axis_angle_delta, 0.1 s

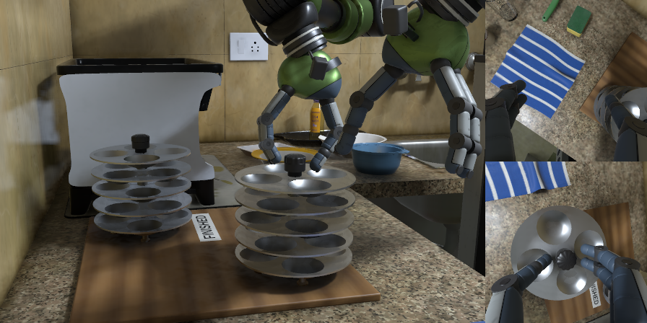R 483 186 1031, 24 18 -95, 96 -20 20, 43, tips 0 -30 145, 12 30 146, -12 30 146. L 453 392 1078, 31 15 -94, 42 -91 -1, 120, tips 0 69 145, 12 -68 147, -12 -68 147. Camera 769 871 1188, -28 -93 -22, -96 29 0

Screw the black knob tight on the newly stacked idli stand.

right position: -0.2 -0.1 0.1; rotation: 0.01 0.06 1.00 16.0; gripper: 4.4; thumb: 0.0 0.0 0.0; index: 0.0 0.1 0.0; middle: 0.0 0.0 0.0
left position: 0.0 0.0 0.0; gripper: 12.0; thumb: 0.0 0.0 0.0; index: 0.0 0.0 0.0; middle: 0.0 0.0 0.0
